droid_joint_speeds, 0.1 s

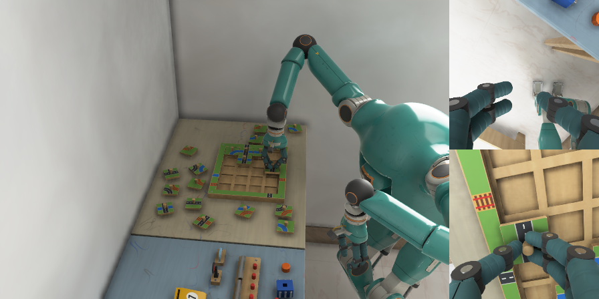R joints 34 121 -23 137 97 -58 85, 337 -364 43, 1 -2 -100, 79 -61 2, 2, tips 0 -10 146, 12 9 147, -12 11 147. L joints 96 86 -50 129 -78 97 -21, 403 242 140, 0 1 -100, 0 -100 -1, 27, tips 0 23 145, 12 -21 146, -12 -21 146. Torso joints 354. Base. Camera 1078 1054 1199, -29 -77 -56, -93 37 -2

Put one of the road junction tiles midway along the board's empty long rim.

[-0.10, -0.16, 0.05, -0.02, -0.17, -0.06, 0.08, 1.00, 0.000, 0.000, 0.000, 0.000, 0.000, 0.000, 0.000, 0.000, 0.000, 0.00, -0.01, 0.00, 0.00, 0.00, 0.00, 0.00, 0.78, 0.000, 0.000, 0.000, 0.000, 0.000, 0.000, 0.000, 0.000, 0.000, 0.000, 0.000, 0.000, 0.00]
